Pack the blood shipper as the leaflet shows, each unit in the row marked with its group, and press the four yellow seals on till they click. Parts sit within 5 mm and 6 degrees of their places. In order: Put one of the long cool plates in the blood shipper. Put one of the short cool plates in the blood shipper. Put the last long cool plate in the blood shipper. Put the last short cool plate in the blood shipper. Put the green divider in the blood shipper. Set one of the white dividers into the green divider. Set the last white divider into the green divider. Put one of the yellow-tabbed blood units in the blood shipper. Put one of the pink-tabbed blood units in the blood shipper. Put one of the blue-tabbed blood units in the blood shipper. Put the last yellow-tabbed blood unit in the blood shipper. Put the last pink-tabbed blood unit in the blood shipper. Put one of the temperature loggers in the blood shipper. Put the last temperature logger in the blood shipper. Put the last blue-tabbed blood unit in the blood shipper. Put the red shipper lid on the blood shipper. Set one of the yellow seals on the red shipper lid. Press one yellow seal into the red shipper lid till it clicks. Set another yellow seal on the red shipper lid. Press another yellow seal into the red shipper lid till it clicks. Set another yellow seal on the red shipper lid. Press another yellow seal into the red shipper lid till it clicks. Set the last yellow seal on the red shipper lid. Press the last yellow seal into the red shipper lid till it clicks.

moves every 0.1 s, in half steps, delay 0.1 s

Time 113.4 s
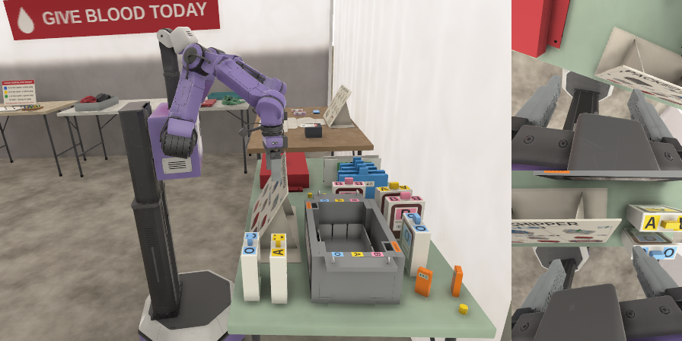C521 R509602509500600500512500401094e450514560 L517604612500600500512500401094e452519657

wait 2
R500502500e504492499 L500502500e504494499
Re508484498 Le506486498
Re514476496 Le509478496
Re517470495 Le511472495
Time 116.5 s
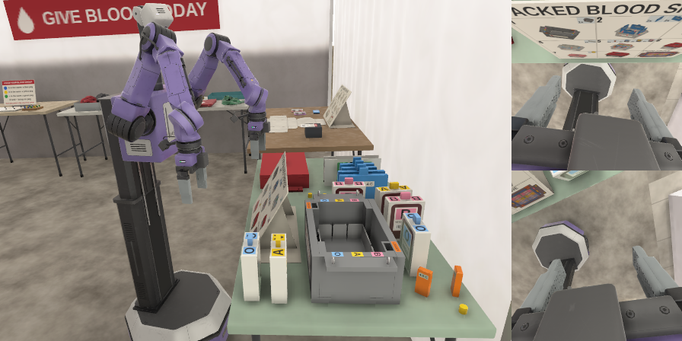C521 R441602474500600500469500405094e417497538 L493604564500600500469500405094e458505627

B475502419
B476502422
B477502427
B479502433
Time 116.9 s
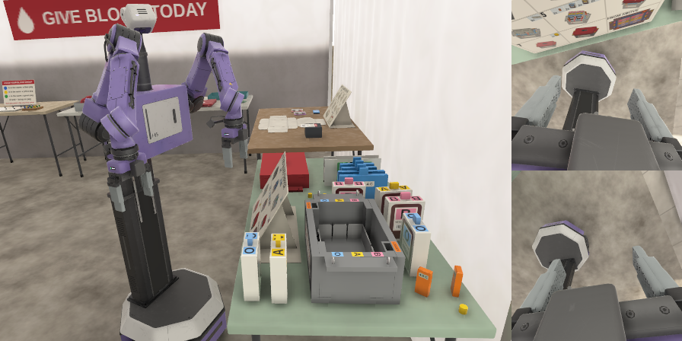C521 R406602469500600500450500413094e398497536 L474604546500600500450500413094e454505616

B481501441
R503498502 L503500502 B484501449
B487501456
B490501466
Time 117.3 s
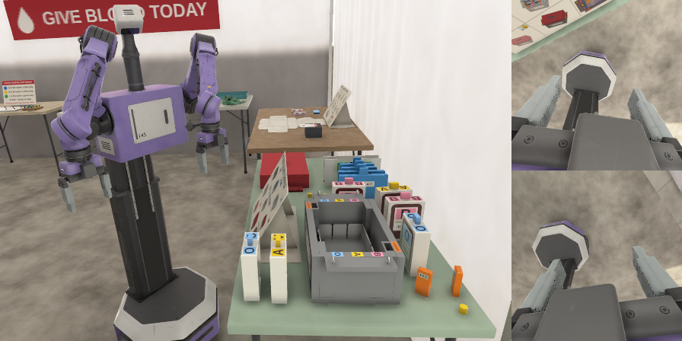C521 R374602471500600500435500424094e376497538 L455604534500600500435500424094e448505605

R504500500 B493501477
L502502501 B496500488
R506500501 L503500504 B502500496
R504500500 B511500500
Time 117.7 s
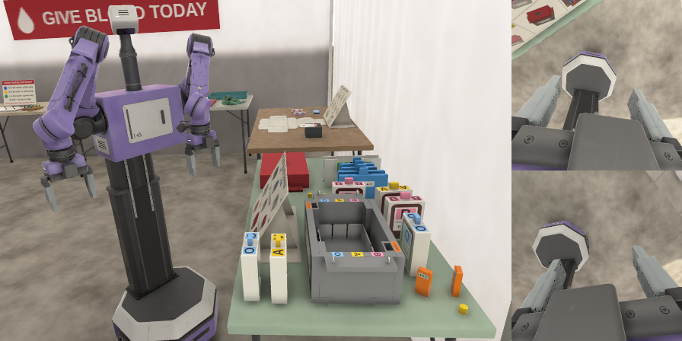C521 R366602472501600500432500427094e371497540 L450604531500600500432500427094e446505603

B522500500
B532500498
B542500497
B551500497
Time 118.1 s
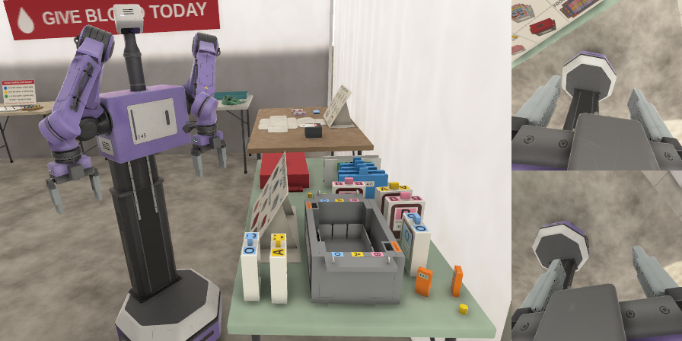C521 R374602465500600500432500427094e378497534 L458604526500600500432500427094e452505598

L504502497 B558500497
B563500497
B567500497
B569500498
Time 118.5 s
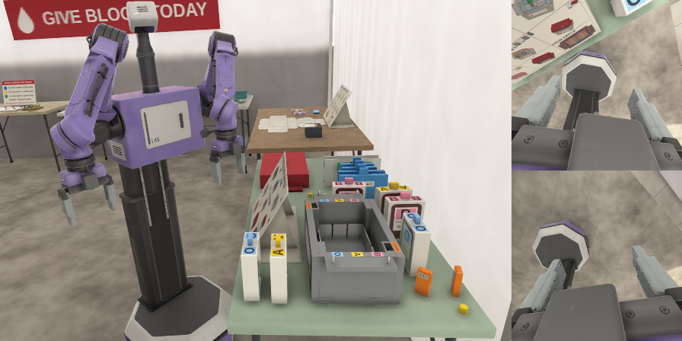C521 R392602448500600500431500427094e395497518 L476604508500600500432500427094e469505581

B569500498
B567500498
B564500498
B559500499
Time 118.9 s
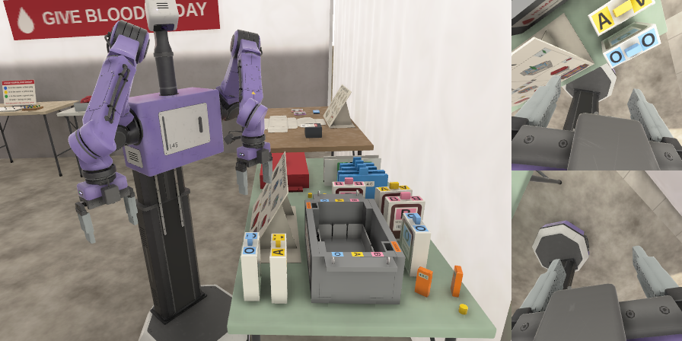C521 R413602428500600500431500428094e415497498 L497604487500600500431500427094e490505561

B552500499
B543500499
B534500499
B524500499
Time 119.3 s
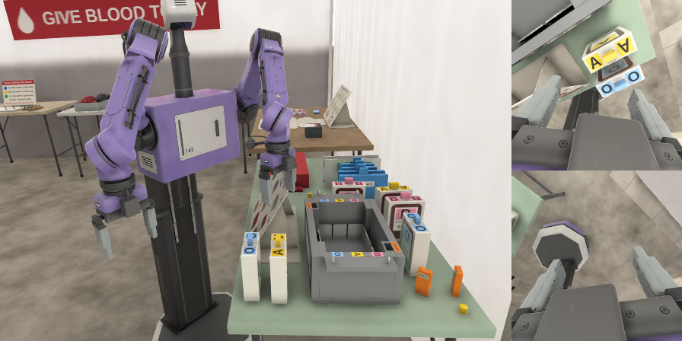C521 R428602413500600500431500428094e431497483 L512604472500600500431500428094e506505545

B513500500
hold
hold
hold
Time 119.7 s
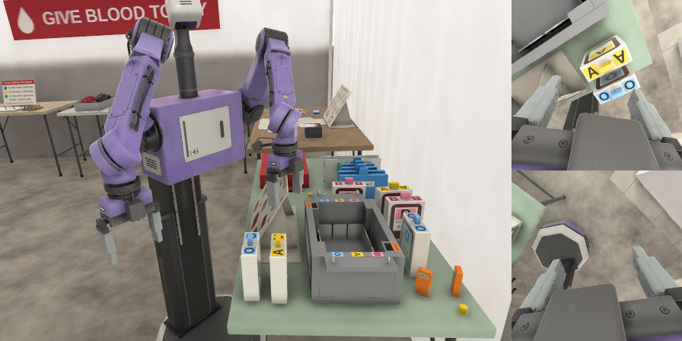C521 R430602410500600500431500428094e436498478 L515604469500600500431500428094e511505540

hold
hold
hold
hold
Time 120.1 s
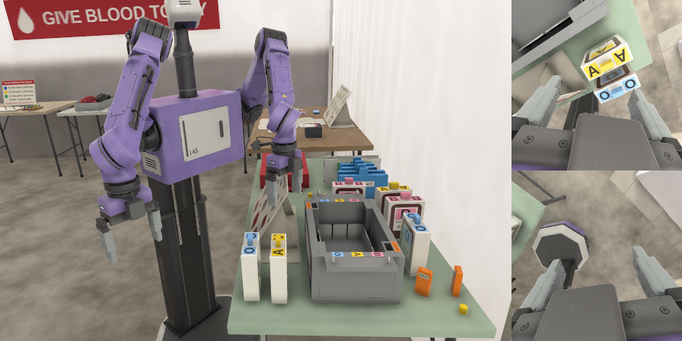C521 R431602410500600500431500428094e436497478 L515604469500600500431500428094e511505541

hold
E502500
E518500
E546501
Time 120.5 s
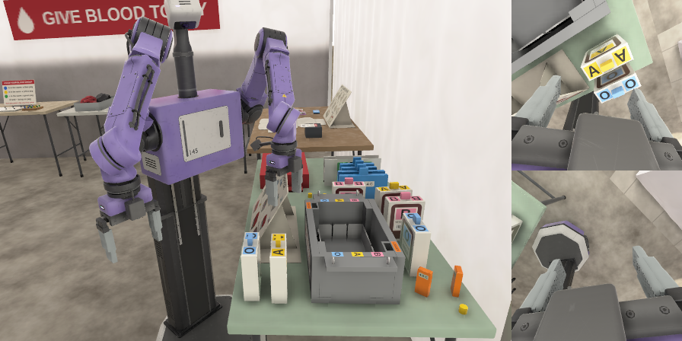C521 R430602411500600500431500428094e436497478 L515604470500600500431500428094e511505541

E581501
E611501
E628502
E629502
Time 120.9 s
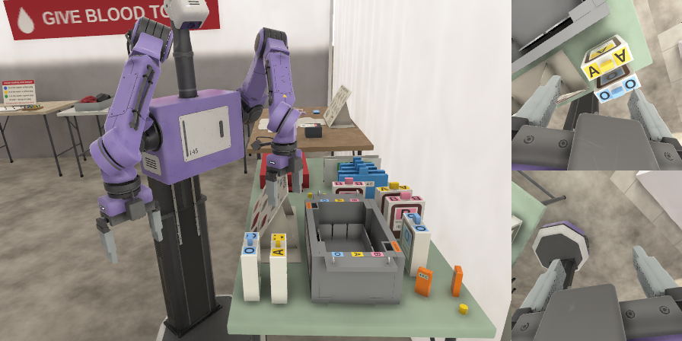C521 R431602411500600500431500428094e436497478 L515604469500600500431500428094e511505541

E612502
E581501
hold
hold
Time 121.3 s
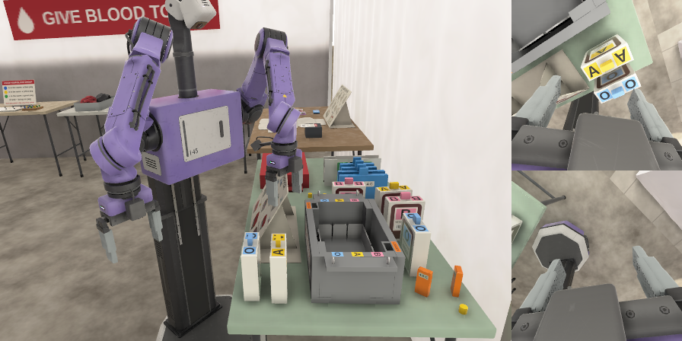C521 R431602411500600500431500428094e436497478 L515604469500600500431500428094e511505541

hold
hold
hold
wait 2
L515502522500496500460
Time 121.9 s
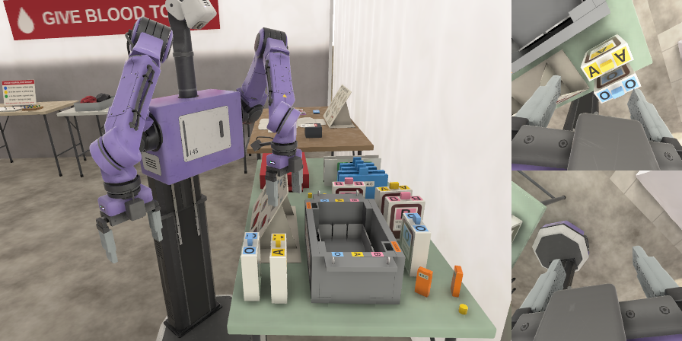C521 R431602411500600500431500428094e436497478 L515604469500600500431500428094e511505541

L534506548500492500460
L556510577500488500460
L569512594500486500474
L578516608500484500500
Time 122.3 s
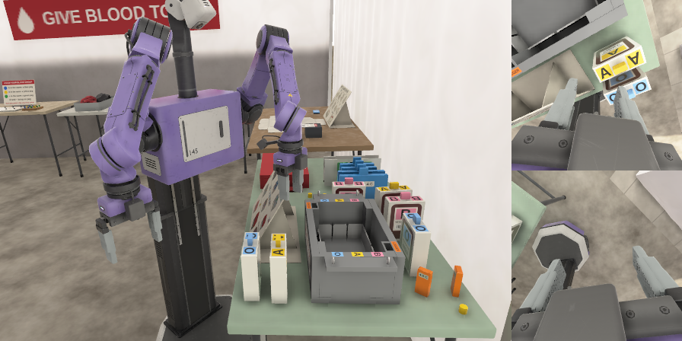C521 R430602410500600500431500428094e436497478 L522605478500600500435500424036e513503545

L581516611500482500500
L581516613500482500500e532484576
L581516613500482500500e532490574
L581516613502482499500e530494575
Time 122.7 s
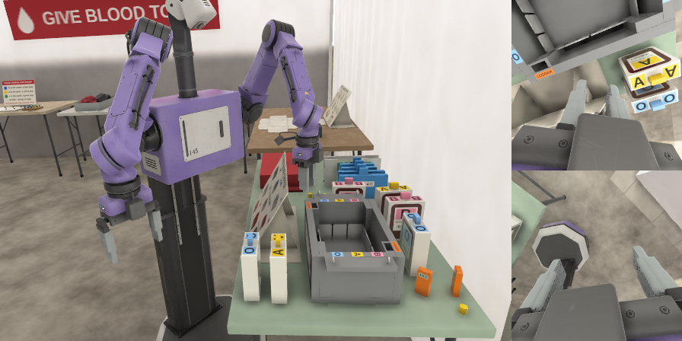C521 R431602410500600500431500428094e436497478 L536608497500600499443499418029e518499557

L582516615502480499500
L582516615502482499500
L582516615502482499500
L581514613502482499500
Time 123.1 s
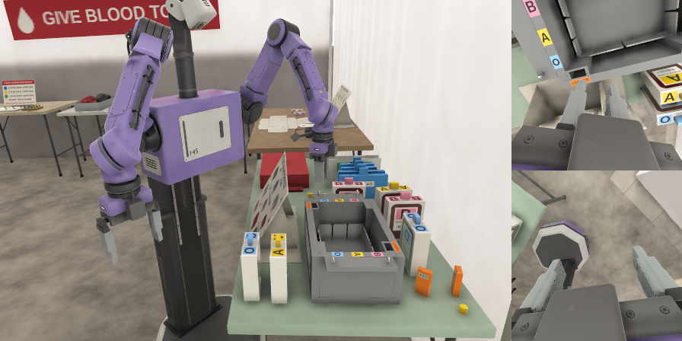C521 R431602411500600500431500428094e436498478 L550611516500600499452499412029e523498570

L583514612502482499500
L584516614502482499500e522512564
L584516614501482497500e522516564
L584516614501480497500
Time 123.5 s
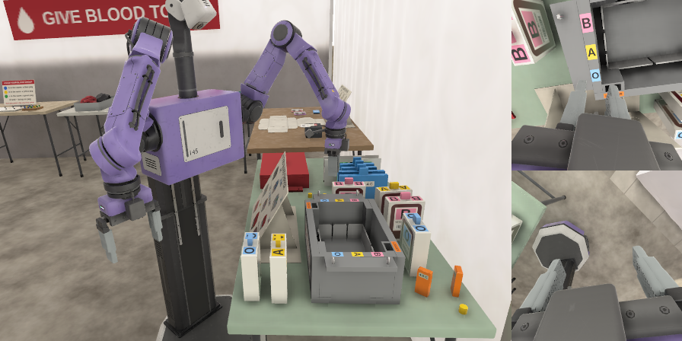C521 R431602410500600500431500428094e436498478 L564613535499600499462499408029e527499582

L584516614501480497500
L586514614502482499500
L585514616502482499500
L586514615502482499500e520522529
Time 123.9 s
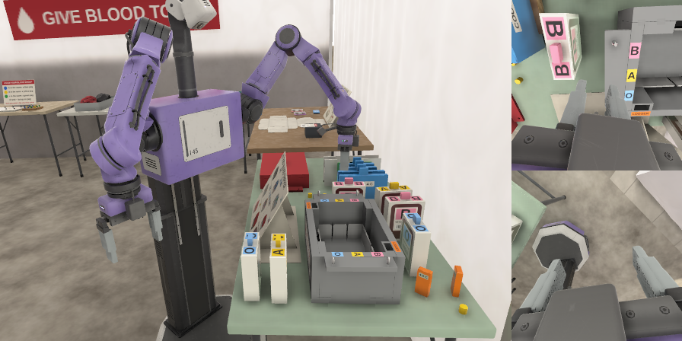C521 R431602411500600500431500428094e436497478 L578616555499600499472499404029e530503593

L585516616502482499500e520520510
L586516615501482497500e525520499
L586518614501482497500e530528503
L582520608501482497500
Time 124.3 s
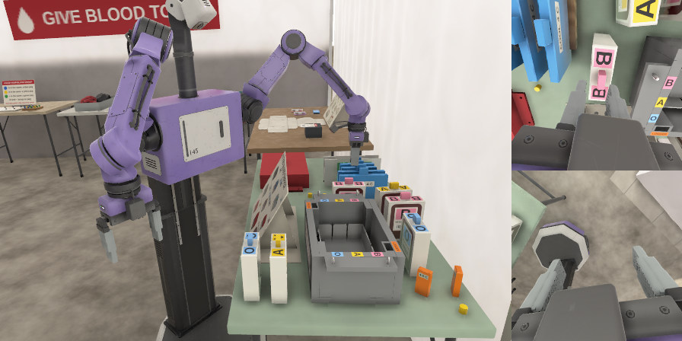C521 R431602411500600500431500428094e436498478 L592619574499600499483499402029e534507597

L576524602502484499500
L559530582502486499500
L543534558501490497500
L524526530501494497500
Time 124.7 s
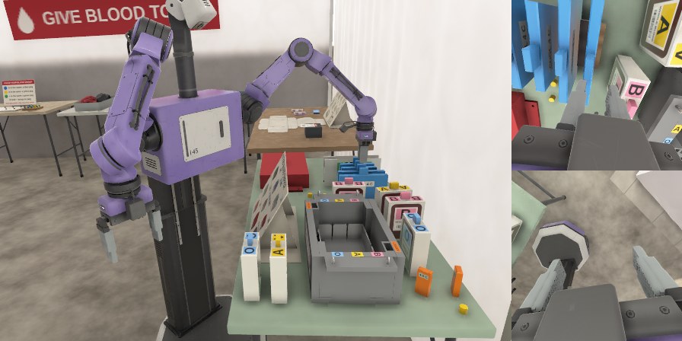C521 R431602411500600500431500428094e436498478 L605625592499600499493499400029e542516601

hold
L503502503
hold
hold
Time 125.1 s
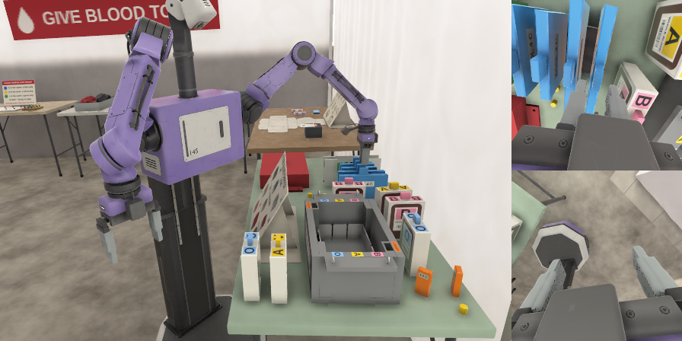C521 R431602410500600500431500428094e436498478 L606627593500600500494500400029e543517601

L501524497
L501548496
L501560496
L502554499
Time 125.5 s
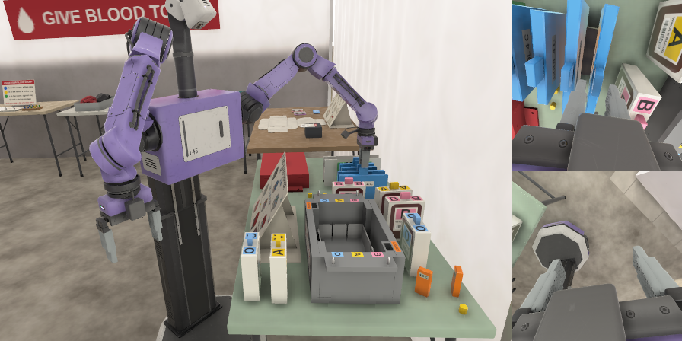C521 R431602411500600500431500428094e436498478 L606633593500600500494500400029e545521601

L500534500
L500518500
hold
hold
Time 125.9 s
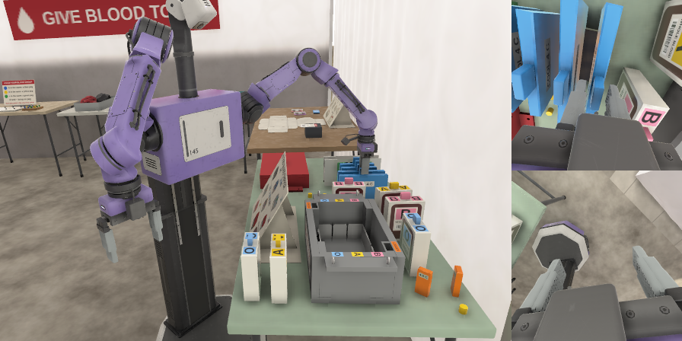C521 R431602411500600500431500428094e436498478 L607637593500600500494500400029e547523600

hold
L500500500502500499471
hold
L498500501
hold
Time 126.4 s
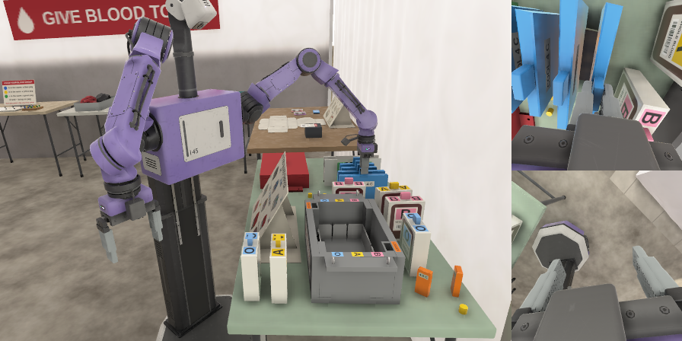C521 R431602411500600500431500428094e436498478 L607637593500600500494500400011e547523600

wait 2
L498488501
L498474501
L500444500e478472509
L500418500
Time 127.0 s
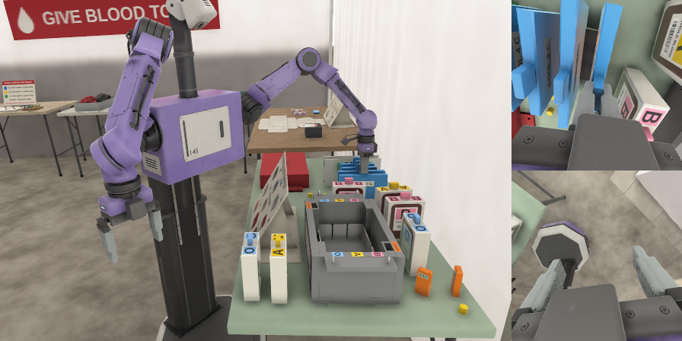C521 R431602411500600500431500428094e436498478 L607636593500600500494500400011e547522600

L500386500
L498370501e450434482
L500360500e448430460
L499360498e450432440
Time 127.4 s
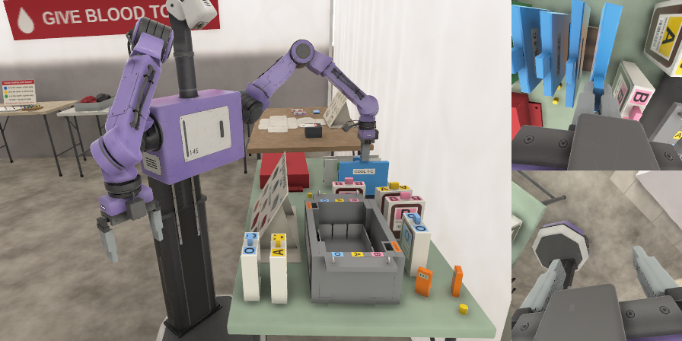C521 R431602411500600500431500428094e436498478 L606617593500600500494500400011e538511599

L501370497e455442437
L500384494499502498500e461454437
L498404480499510498500e468466437
L494424460501520497500e471472436
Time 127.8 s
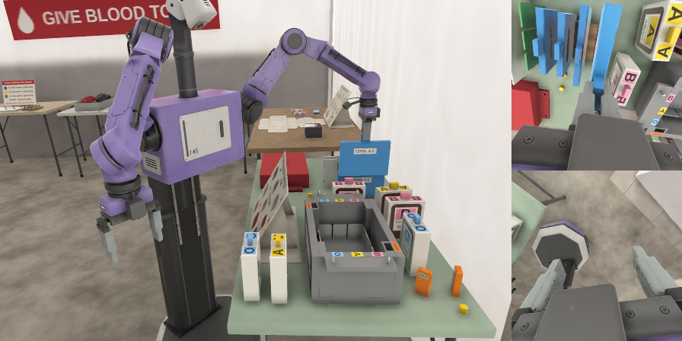C521 R431602411500600500431500428094e436497478 L606598593500600500494500400011e532504591

L489446432502532499500e474478445
L485462411502540499500e476482457
L480476397500546500500
L479486393499548498500
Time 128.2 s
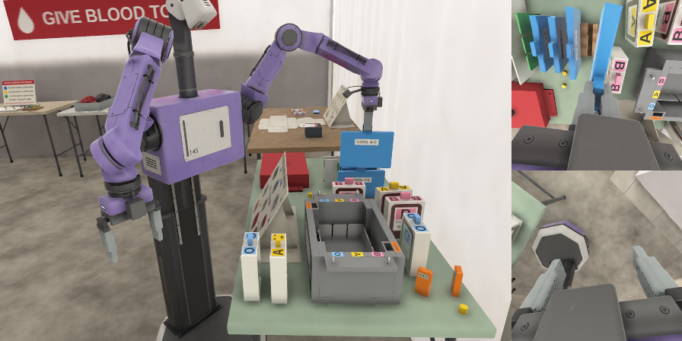C521 R431602411500600500431500428094e436497478 L605588583500600500478500403011e528500582

L479494391500548500500
L479500391500548500500
L480502391498548501500
L480502391498548501500
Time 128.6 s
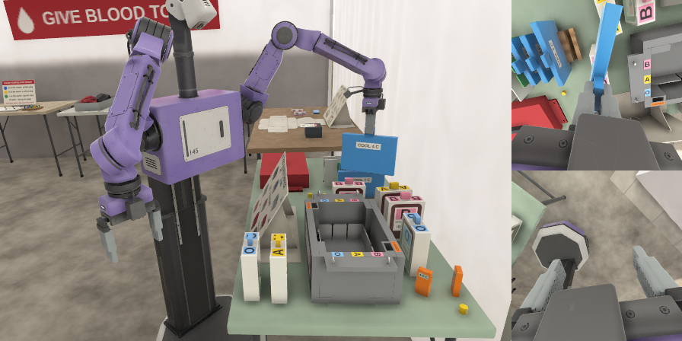C521 R431602411500600500431500428094e436497478 L601587564500600501451501413011e525499577

L479502391500546500500
L479502393500546500500
L479502391500546500500
L480502391500548500500
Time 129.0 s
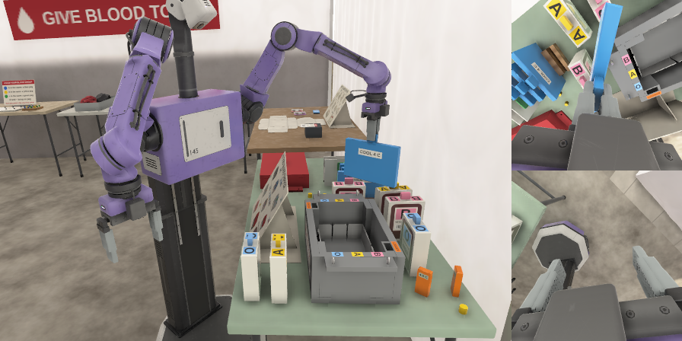C521 R431602411500600500431500428094e436497478 L598588546500600500428500430011e526499572

L480504391500548500500
L479504393500548500500
L479504393498546501500
L479504393497546499500
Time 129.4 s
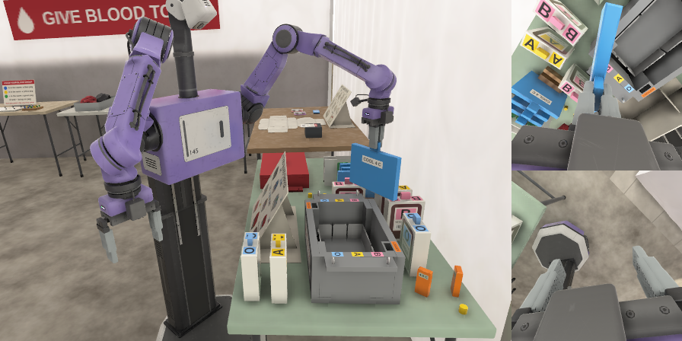C521 R431602410500600500431500428094e436497478 L594590525500600501410500457011e528503563

L479504393497546499500
L479506393500548500500
L479510393500548500500
L480514397500546500500
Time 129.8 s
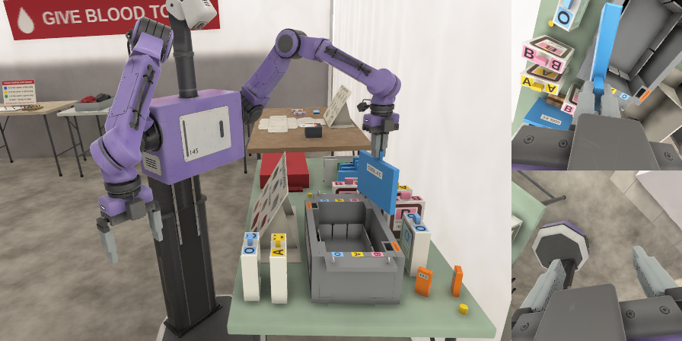C521 R431602411500600500431500428094e436497478 L591591508500600500402500480011e530506557

L484524417498536501500
L488528441500526500500
L492522469500516500500
hold
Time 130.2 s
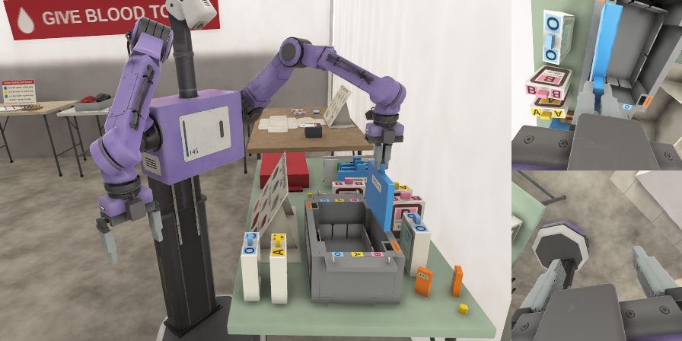C521 R431602410500600500431500428094e436497478 L589595493500600500400500504011e532513549

L499500498
hold
hold
L498506501
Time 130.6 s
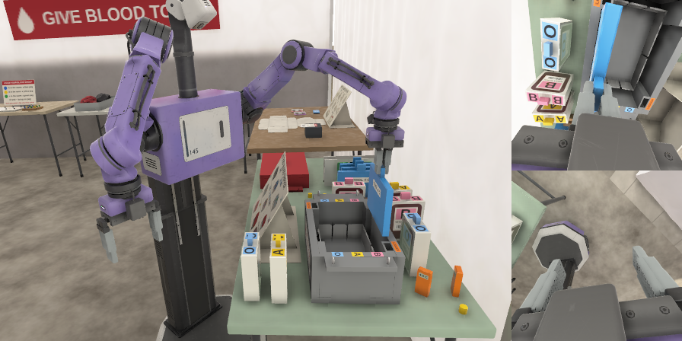C521 R431602411500600500431500428094e436497478 L588597491500600500400500508011e533514548

L498516501
L498528501
L498534501
L498548501
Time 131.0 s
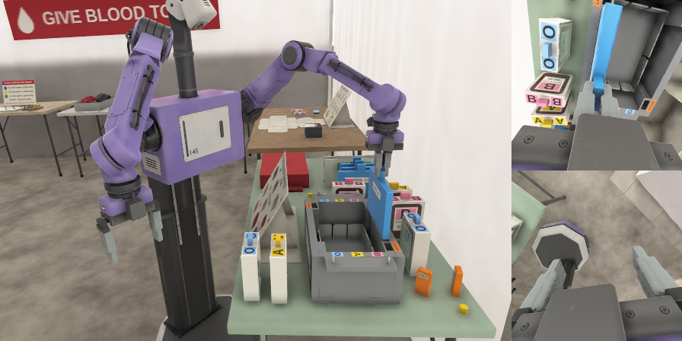C521 R431602410500600500431500428094e436497478 L588600491500600500400500507011e533515547

L500560500
L498570501
L498572501
L498564501
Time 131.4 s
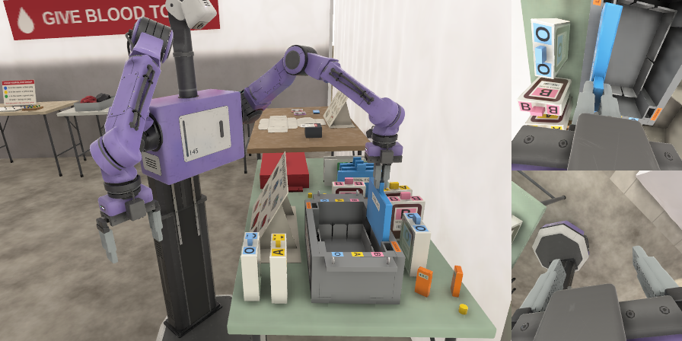C521 R431602410500600500431500428094e436497478 L588610491500600500400500507011e535519545

L499552503
L498546501
L498550501
L498558501
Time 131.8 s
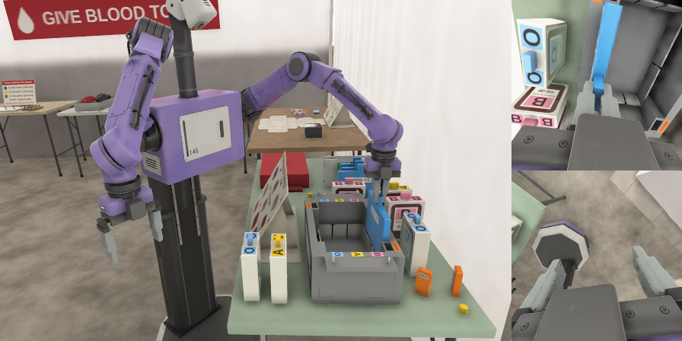C521 R431602410500600500431500428094e436497478 L588621491500600500400500507011e538523543

L498564501
L498554501
L498540501
L498520501
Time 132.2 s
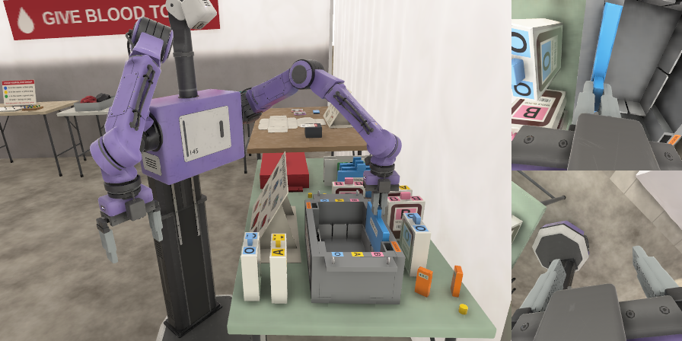C521 R431602410500600500431500428094e436497478 L588632491500600500400500507011e540529541

hold
hold
L498498501500500500500
hold
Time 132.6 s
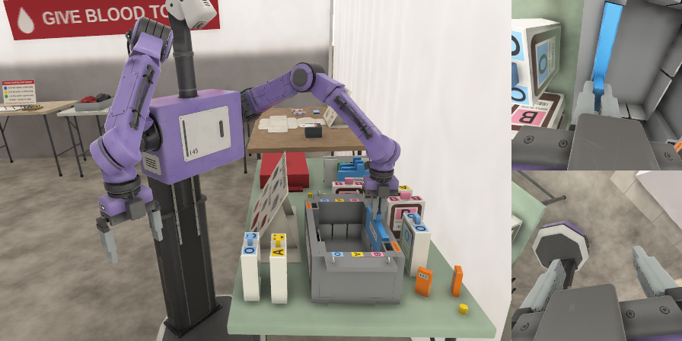C521 R431602411500600500431500428094e436497478 L588634491500600500400500507011e540531540

hold
L500500500500500500522
hold
hold
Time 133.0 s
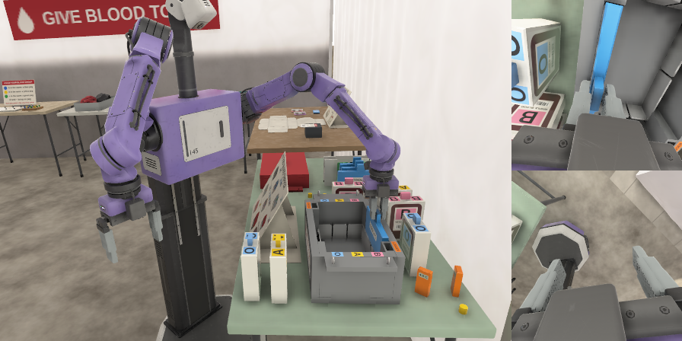C521 R431602411500600500431500428094e436497478 L588634491500600500400500507033e540531540

hold
L500496500
L500474500
L499448504
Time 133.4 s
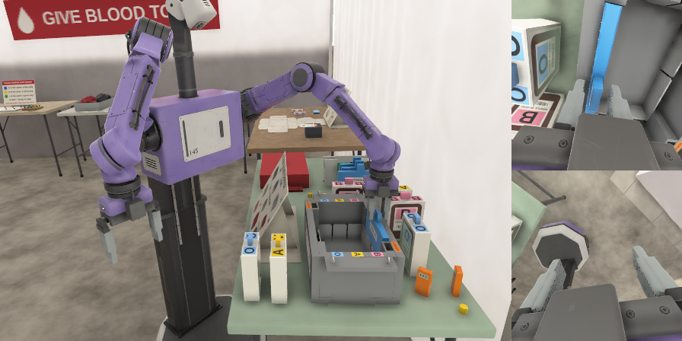C521 R431602411500600500431500428094e436497478 L588634491500600500400500507033e540531540

L501428516500494500500
L505426536500486500500
L508440567500476500500
L513456594500468500500
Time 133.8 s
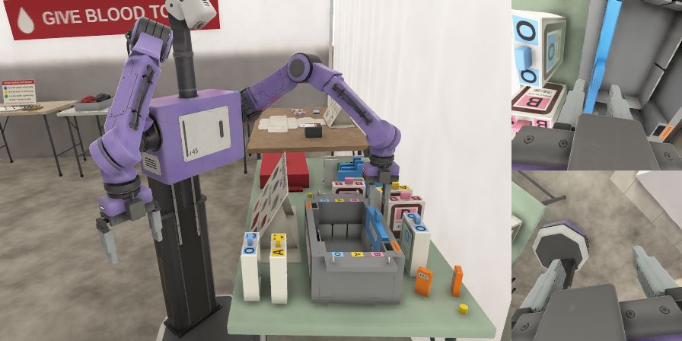C521 R430602410500600500431500428094e436497478 L589623494500600500400500503033e538524543

L516474619500460500500
L520486632501456502495
L520496638501454502500
L520500638501454502500e496470556
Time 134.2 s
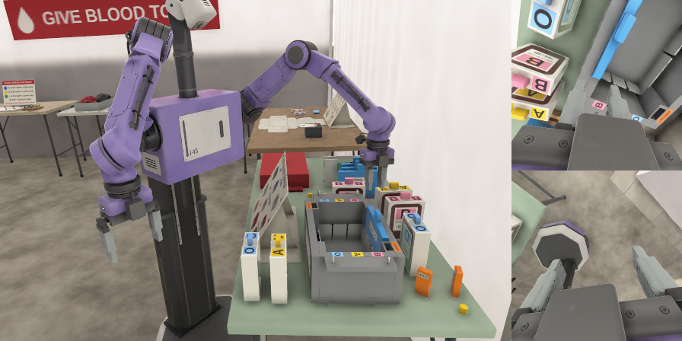C521 R431602411500600500431500428094e436497478 L592618514500600499402500479028e537514554

L518502639500454500500
L520504638502456499500
L518504639502456499500
L520506638503454501500
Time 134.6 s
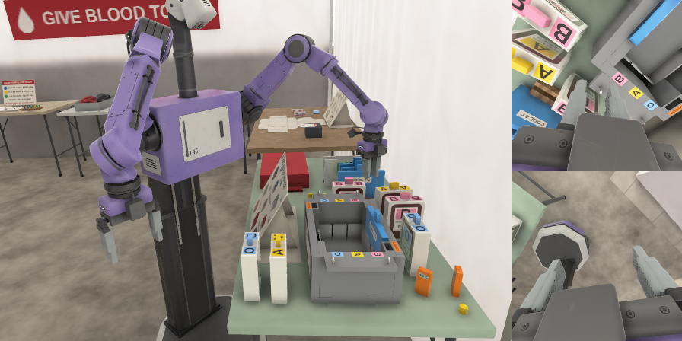C521 R431602411500600500431500428094e436498478 L595619538500600499411500454028e537510564

L520504638501454502500
L520504638500454500500
L520504638500454500500
L518506639502454499500
